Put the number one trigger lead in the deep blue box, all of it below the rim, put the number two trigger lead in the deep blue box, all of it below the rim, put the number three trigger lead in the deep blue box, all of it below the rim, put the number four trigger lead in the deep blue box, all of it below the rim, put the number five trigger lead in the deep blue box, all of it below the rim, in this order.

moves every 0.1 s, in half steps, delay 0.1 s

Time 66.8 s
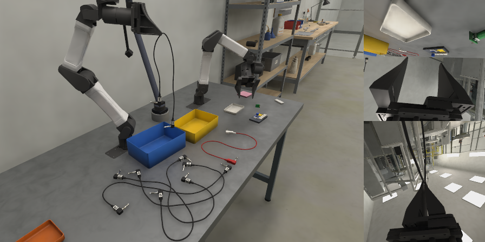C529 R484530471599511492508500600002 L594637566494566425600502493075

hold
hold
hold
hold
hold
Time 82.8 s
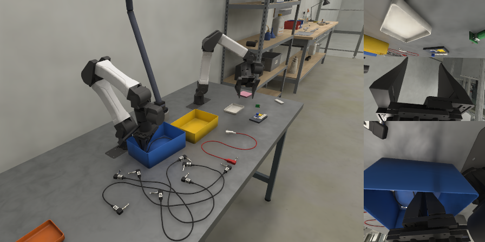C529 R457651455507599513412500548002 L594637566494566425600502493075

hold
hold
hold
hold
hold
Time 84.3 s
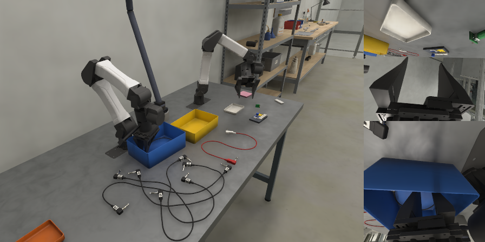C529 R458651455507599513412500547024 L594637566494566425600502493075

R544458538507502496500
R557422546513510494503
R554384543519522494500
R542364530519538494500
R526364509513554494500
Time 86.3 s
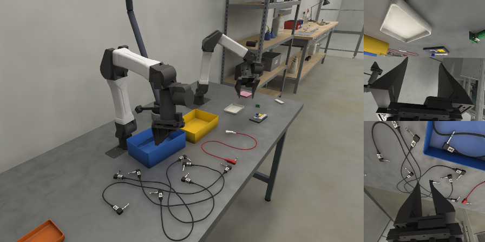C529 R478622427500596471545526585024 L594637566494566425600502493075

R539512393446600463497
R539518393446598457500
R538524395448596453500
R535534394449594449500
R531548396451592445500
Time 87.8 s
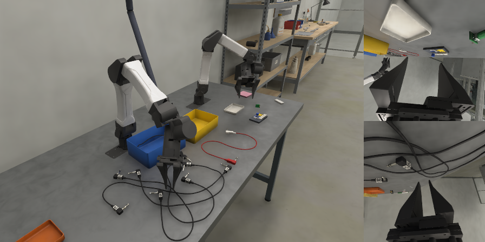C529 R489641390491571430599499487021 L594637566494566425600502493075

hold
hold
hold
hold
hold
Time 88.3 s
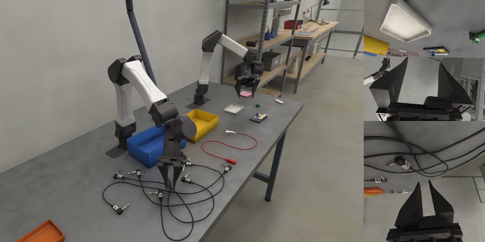C529 R489641390491570429599498487021 L594637566494566425600502493075

hold
hold
hold
hold
hold
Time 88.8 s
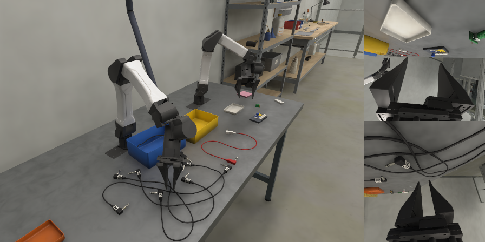C529 R489641390491570429599498487021 L594637566494566425600502493075

hold
hold
hold
hold
hold
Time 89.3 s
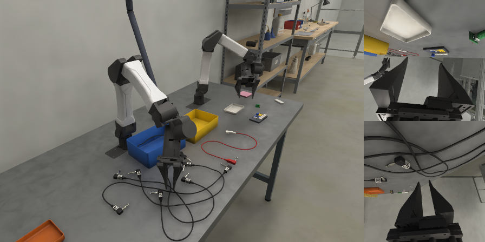C529 R489641390491570429599498487021 L594637566494566425600502493075

hold
hold
hold
hold
hold
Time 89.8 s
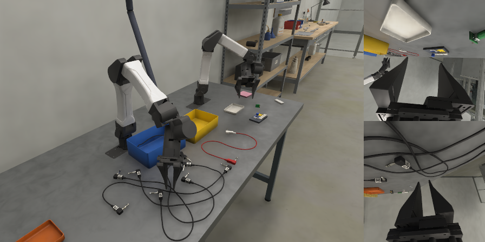C529 R489641390491570429599498487021 L594637566494566425600502493075

hold
hold
hold
hold
hold
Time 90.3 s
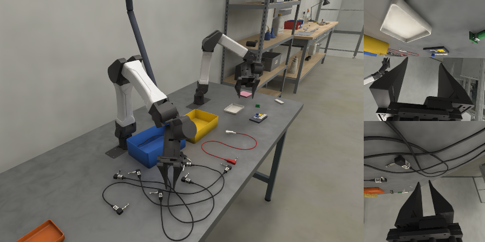C529 R489641390491570429599499486021 L594637566494566425600502493075

hold
hold
hold
R492520497501504501500
R490532495503504503500
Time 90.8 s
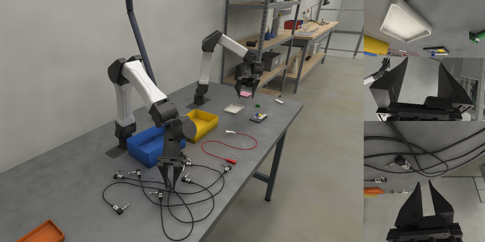C529 R489641390491570429599499486021 L594637566494566425600502493075

R489552494504506504500
R488572492507506507500
R488580495508506509500
R488578495507506507500
R490564495504504504500
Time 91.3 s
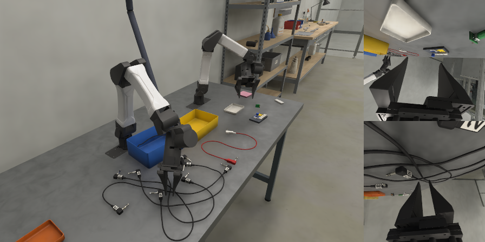C529 R488651389488573433599503485021 L594637566494566425600502493075

R493550493
R496540493
R498540494
R498544494
R498546494499504499497
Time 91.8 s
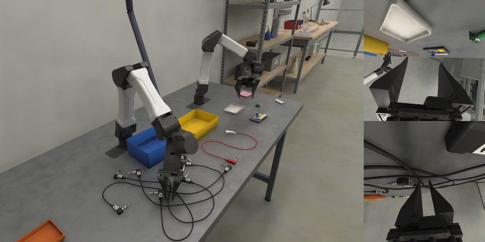C529 R488654389487573433599504485021 L594637566494566425600502493075

R496548493
hold
R493546495503504500497
hold
R490546495503504500497
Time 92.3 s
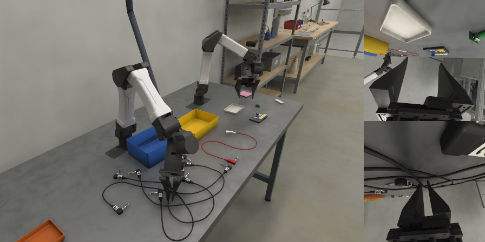C529 R489654389488572432599503485014 L594637566494566425600502493075

hold
R487546498504504502497
hold
R484546500504504504497
hold
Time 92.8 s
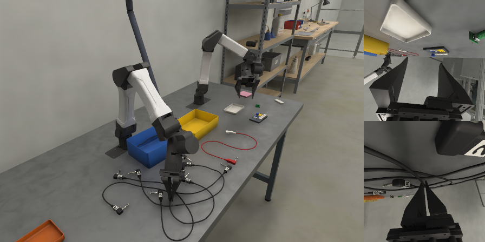C529 R490654388489572431599501485003 L594637566494566425600502493075

hold
hold
hold
R483546502505504506507
hold
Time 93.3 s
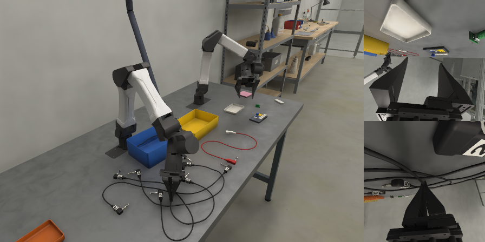C529 R490654388489571431599501485003 L594637566494566425600502493075

R481534503504504504500
R480518502500504506500
R481482503497498505500
R483438505494490505500
R484386503491474505500
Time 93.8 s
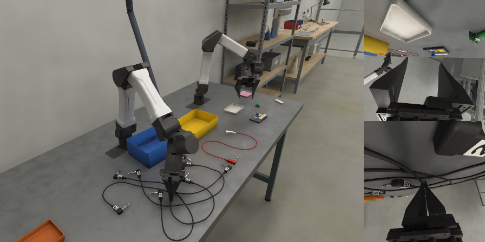C529 R490653388489571431599501486003 L594637566494566425600502493075

R487332501489454502500
R494302500487436498500
R504298504487420498500
R517304519490408498500
R530316546496398501500
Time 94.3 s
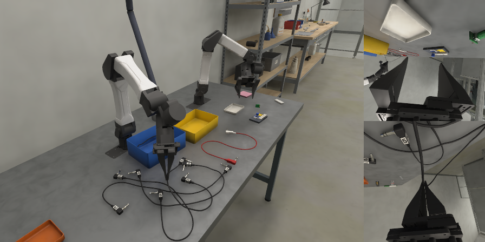C529 R488624387509564424599498510003 L594637566494566425600502493075

R541320576501398504500
R552316604502406506500
R553318624501420504500
R548324636499434501500
R541342637495446497500
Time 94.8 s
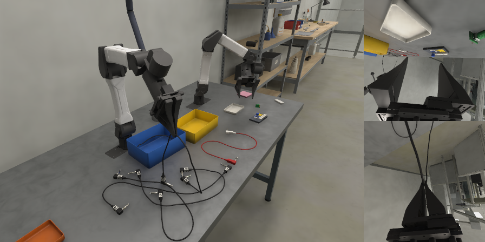C529 R499584398550557435580499560003 L594637566494566425600502493075

R532356624491458492500
R518372596484470488500
R507384566478480482500
R496388541475488474500
R490386525472494471500
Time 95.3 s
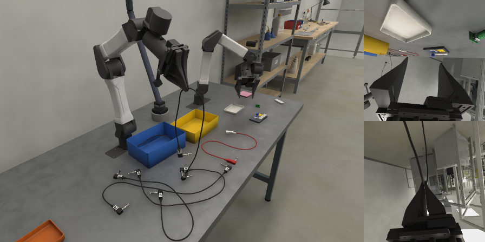C529 R505561414566546441567499574003 L594637566494566425600502493075

R489366523468494467500
R492334531465494464500
R490324543468490464500
R482338556474488470500
R475394568485486484500
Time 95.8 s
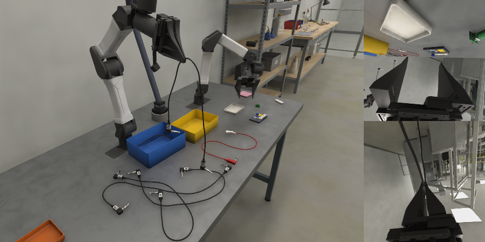C529 R503532420576518438563499577003 L594637566494566425600502493075

R471464582496484498500
R471514597504478510500
R461528609505474512500
R446520617501472507500
R439508615499470501500
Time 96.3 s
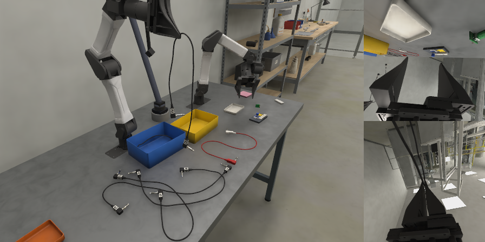C529 R499527438585516450551498586003 L594637566494566425600502493075

R440506614496466498500
R448508607496464498500
R458514601496462501500
R466516591497462503500
R470514577497466503500
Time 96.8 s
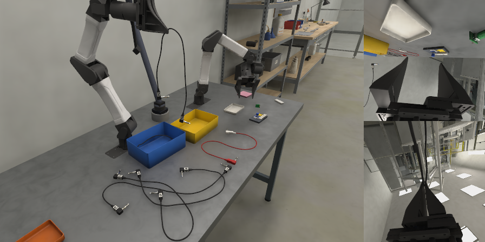C529 R490527458595511472529499596003 L594637566494566425600502493075

R471510561497472500500
R476510545499478501500
R484510530497484503500
R490508519498490504500
hold
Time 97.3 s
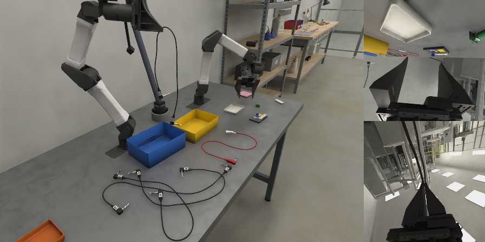C529 R486527470599510491509499600003 L594637566494566425600502493075

hold
hold
hold
hold
hold
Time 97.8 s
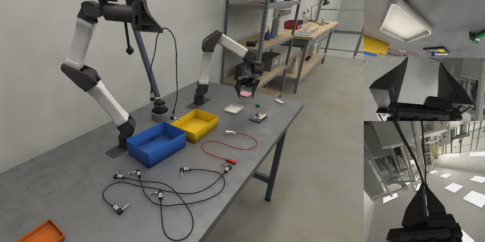C529 R486528471599511492508499600003 L594637566494566425600502493075

hold
R496500498
hold
hold
hold
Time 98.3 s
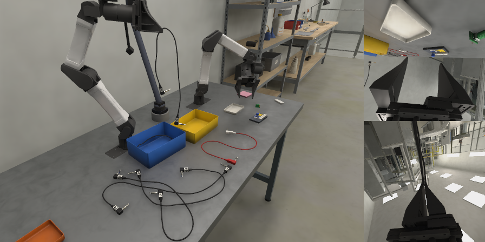C529 R486528471599511492508499600003 L594637566494566425600502493075

hold
hold
hold
hold
hold
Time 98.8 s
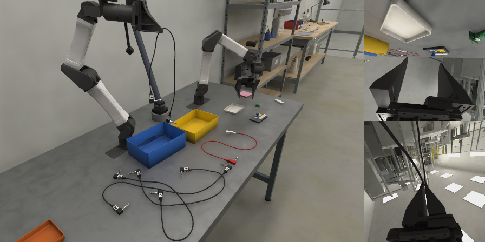C529 R486528471599511492508499600003 L594637566494566425600502493075

hold
hold
hold
hold
hold
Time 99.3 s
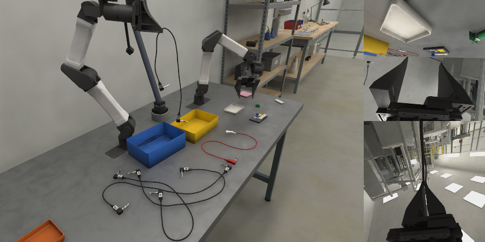C529 R486528471599511492508499600003 L594637566494566425600502493075

hold
hold
hold
hold
hold
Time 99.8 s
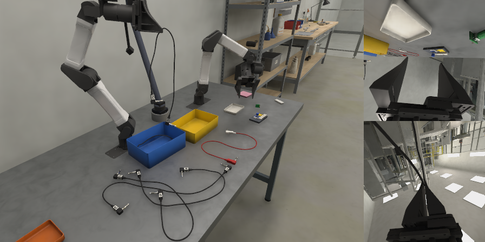C529 R486528471599511492508499600003 L594637566494566425600502493075

hold
hold
hold
hold
hold
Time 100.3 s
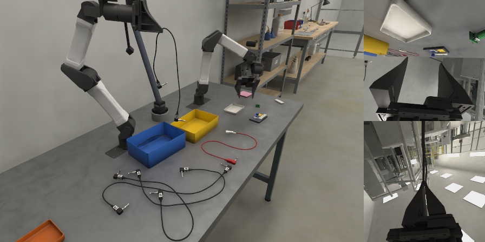C529 R486528471599511492508499600003 L594637566494566425600502493075

hold
hold
hold
hold
hold
